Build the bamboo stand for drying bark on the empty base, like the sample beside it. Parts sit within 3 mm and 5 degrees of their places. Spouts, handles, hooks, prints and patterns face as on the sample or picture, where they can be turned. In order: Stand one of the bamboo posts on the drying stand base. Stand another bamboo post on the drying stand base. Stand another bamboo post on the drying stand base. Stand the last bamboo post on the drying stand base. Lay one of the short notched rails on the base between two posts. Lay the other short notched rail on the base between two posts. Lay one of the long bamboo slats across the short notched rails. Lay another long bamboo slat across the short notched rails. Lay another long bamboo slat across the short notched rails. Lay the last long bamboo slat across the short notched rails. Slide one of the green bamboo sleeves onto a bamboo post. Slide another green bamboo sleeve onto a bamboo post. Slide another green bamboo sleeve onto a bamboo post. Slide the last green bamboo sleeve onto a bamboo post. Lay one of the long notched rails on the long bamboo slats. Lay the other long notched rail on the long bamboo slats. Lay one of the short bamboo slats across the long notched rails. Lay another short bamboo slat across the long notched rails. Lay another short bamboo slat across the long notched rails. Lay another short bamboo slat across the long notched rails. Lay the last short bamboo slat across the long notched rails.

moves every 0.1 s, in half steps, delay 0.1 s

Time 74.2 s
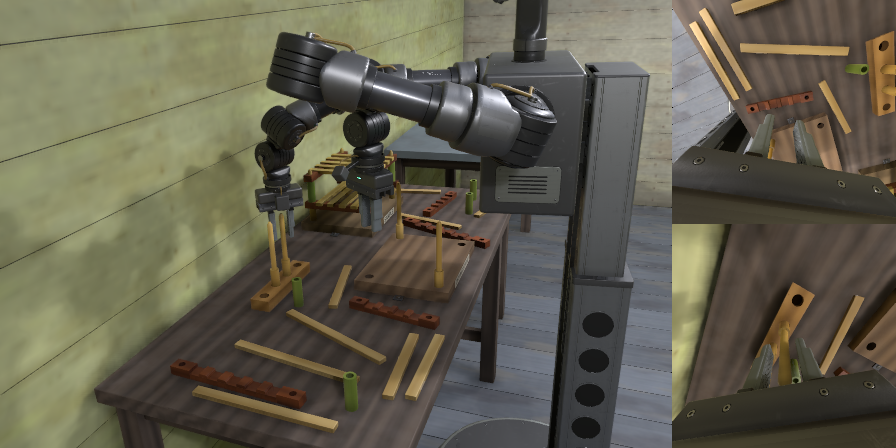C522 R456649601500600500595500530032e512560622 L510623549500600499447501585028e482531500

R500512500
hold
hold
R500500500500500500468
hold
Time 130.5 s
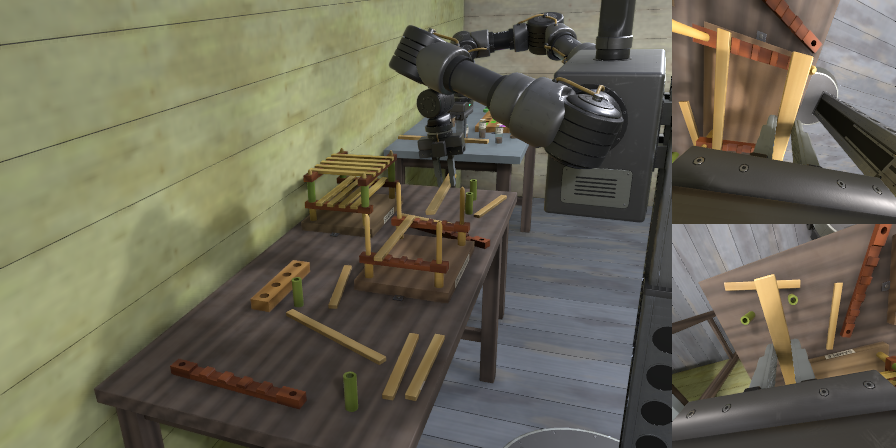C522 R592622722500600500455500411021e648541703 L564629621513599494592486463021e540539568

L500604500
L497602497
L499584499
L501564499
L500534497
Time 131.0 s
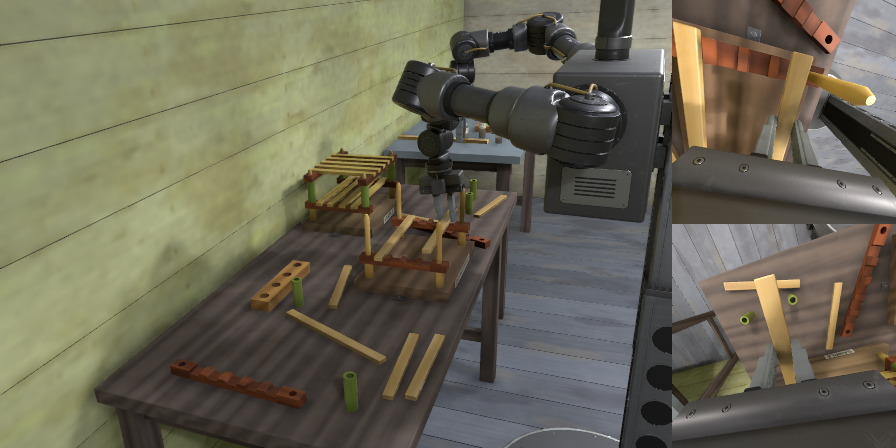C522 R592622722500600500455500411021e648541703 L564653621513599494591486461021e540556571

hold
hold
hold
L500498500
hold
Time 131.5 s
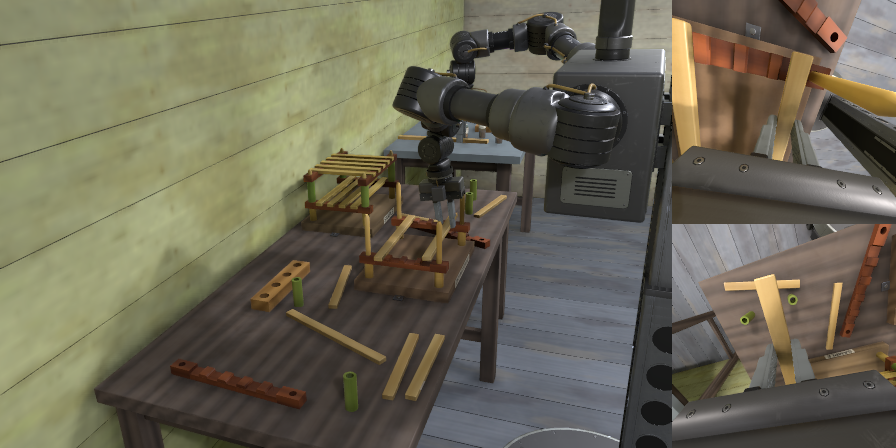C522 R592622722500600500455500411021e648541703 L564654621513599494591486461021e540557571

L500506500499500501500
L497518500
L493520501
L490510504
L490502504500500503500
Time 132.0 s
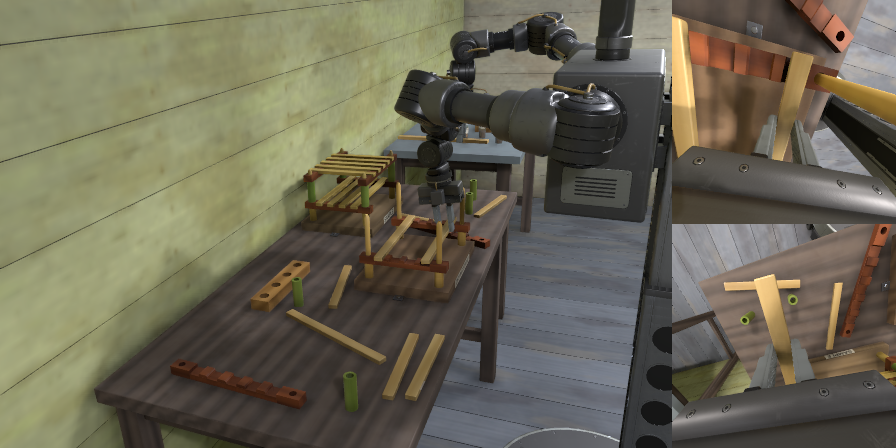C522 R592622722500600500455500411021e648541703 L562657622513599494591486461021e541559572

L496502501503500506500
L501506499505500512500
L503510497508500520500e500506503
L501508499508500520500e500510503
hold
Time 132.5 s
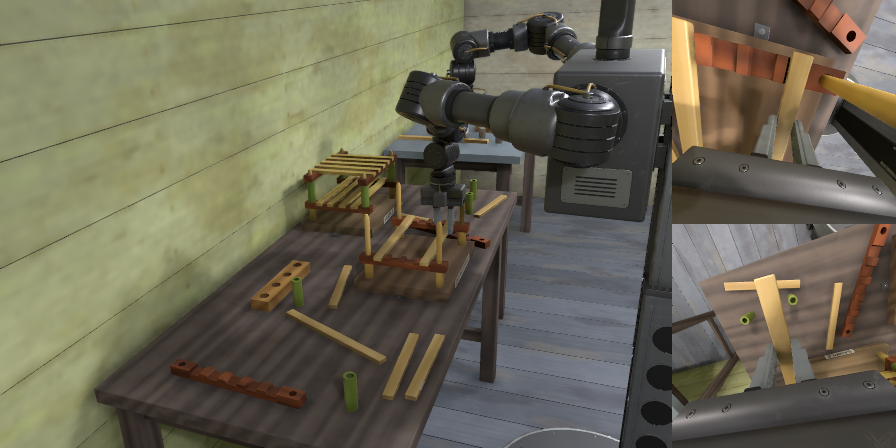C522 R592622722500600500455500411021e648541703 L562659622500600499592499461021e542560573

hold
hold
L501502499500500500510
L501502499500500500507
hold
hold
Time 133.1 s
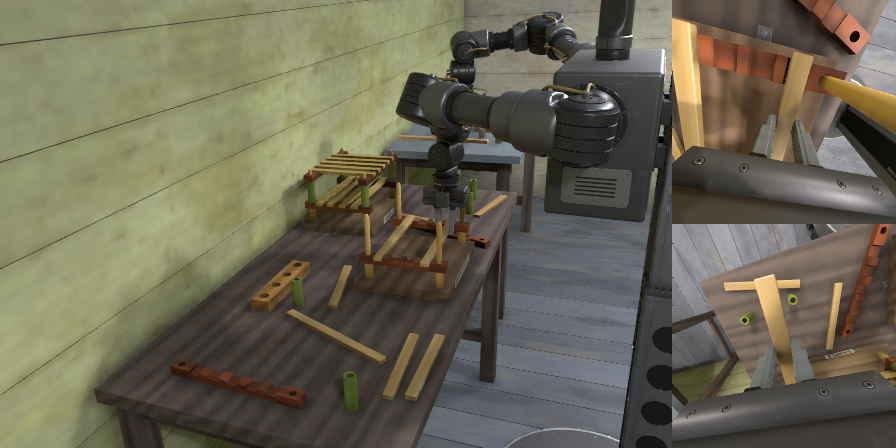C522 R592622722500600500455500411021e648541703 L562659622499600499592500461028e542561573

hold
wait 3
R499476493500492500500e502484496 L499476499
R496456481501482499500e502464490 L497452497500498500500
R492448456503472500500e502456487 L489434483500490500500
R487454427503466500500e502452485 L477426464500480500514
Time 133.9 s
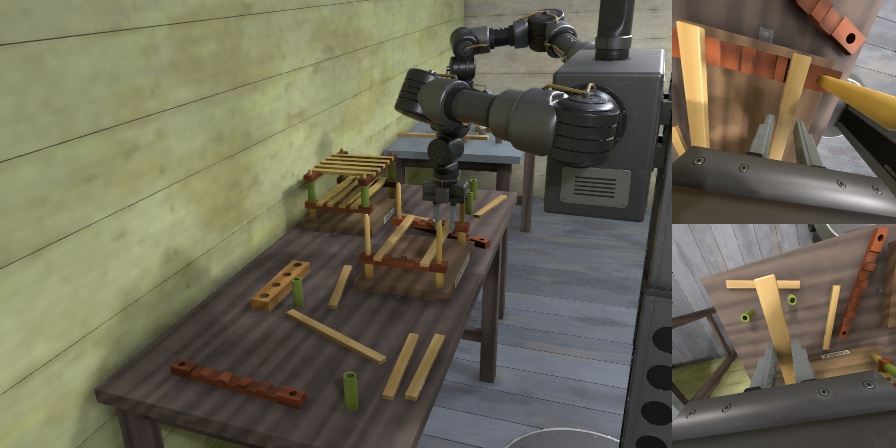C522 R592616720500600501463501407021e649535701 L562653622499600499593500462028e540554571

R482472410503464500500e496462487 L461438441500476500500
R478490403503464497500 L446458422500474500500
R474506401501464499500 L437478411499472499500
R472516403501464499500 L434492411499472499500
R471520407501464501500e458490490 L434502414499474499500
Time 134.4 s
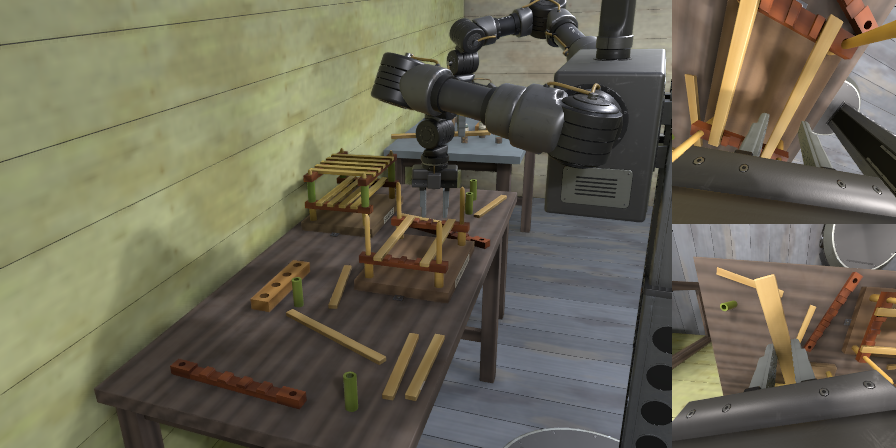C522 R586613696500600504496504400021e644529698 L549641603500600499599500485042e522547552

R469522408501462501500 L432508415500474500500
R466526411501462501500 L431512417500474500500
R461528411501462501500 L425514419500472500500
R455526413503462500500 L421514424500472500500
R452526416503462500500e414496466 L419516425500472500500
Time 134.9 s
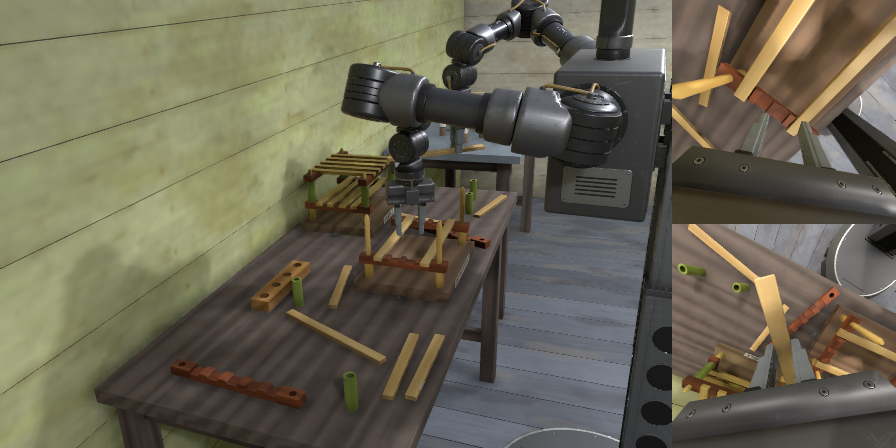C522 R577619672498600507530507405021e626527693 L530643581500600500599500510042e508550527

R449526419501464501500e418496462 L418516429500474500500
R448526420501464504500 L413514433500472500500
R445528423503464503500 L410514436500472500500
R442532426501464501500 L410516442499474501500e490504439
R437538430501464501500 L409520446499474501500
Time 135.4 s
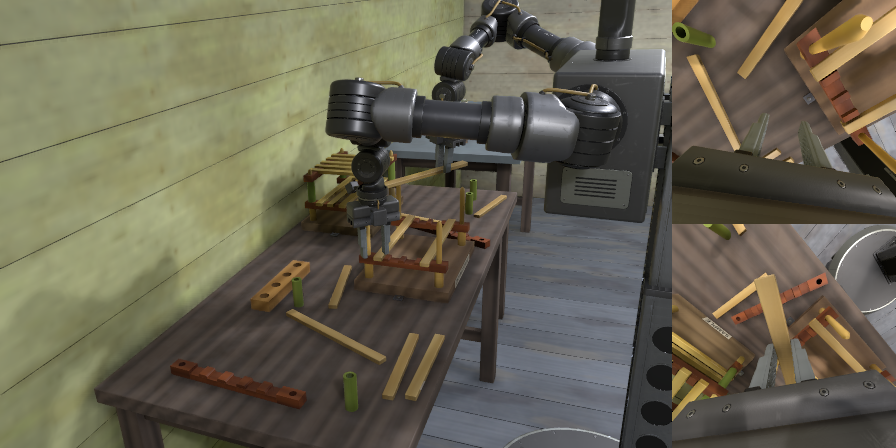C522 R563627650494600508560510421021e603529681 L507647563501600500594499535042e503553507

R437542433501462504500 L406524448500472500500
R441548437501462504500e431532449 L410532450500474500500
R446556441501464504500e437540452 L414540454500474500500
R455568452501464504500e446550460 L422554460500474500500
R464576465500466503500e457556469 L432566468500474503500
